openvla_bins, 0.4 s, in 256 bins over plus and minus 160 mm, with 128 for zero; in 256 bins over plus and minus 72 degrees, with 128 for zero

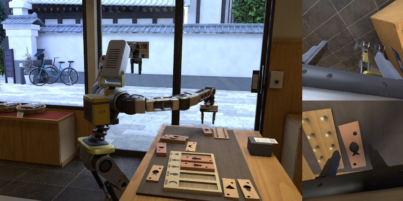R 378 144 1771, -2 98 18, -100 -3 5, 60. L -124 -230 2171, -2 98 19, 55 17 -82, 110. Base. Camera 1403, 2 -98 -19

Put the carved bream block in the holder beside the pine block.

127 152 133 128 127 127 140 128 128 128 128 128 128 255 128 128 128
